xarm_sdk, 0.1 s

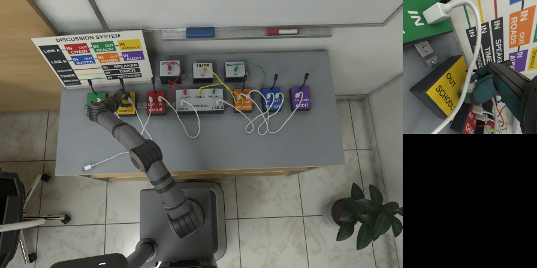R 573 246 49, 0 -48 -88, 100 -2 0, 15, tips 13 20 104, 13 58 105, 6 37 57. Base. Camera 116 -43 1280, 23 -2 -97, -4 -100 2
arm.set_servo_cartesian([572.7, 245.8, 48.6, 179.7, 28.7, 89.0])
arm.set_gripper_position(155)
arm.move_thumb(13.1, 20.2, 103.9)
arm.move_index(12.7, 58.0, 105.0)
arm.move_middle(5.6, 36.9, 57.3)
base.move(0.0, 0.0, 0.0)

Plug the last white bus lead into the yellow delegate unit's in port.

arm.set_servo_cartesian([573.9, 246.0, 48.9, 179.7, 28.7, 89.0])
arm.set_gripper_position(164)
arm.move_thumb(13.1, 20.2, 104.9)
arm.move_index(12.7, 59.1, 105.3)
arm.move_middle(5.6, 36.9, 61.3)
